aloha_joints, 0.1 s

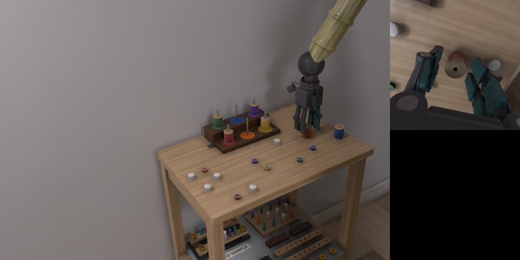R joints 136 11 15 115 -41 -28 53, 662 -170 51, 0 0 -100, -23 -97 0, 50. Torso joints 622. Base. Camera -37 897 776, 68 -54 -50, -66 -75 -8
[2.368, 0.197, 0.254, 2.013, -0.709, -0.495, 0.928, 0.44, 0.622, 0.000, 0.000, 0.000]

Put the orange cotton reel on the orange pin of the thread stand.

[2.361, 0.192, 0.250, 2.013, -0.711, -0.484, 0.931, 0.44, 0.622, 0.000, 0.000, 0.000]
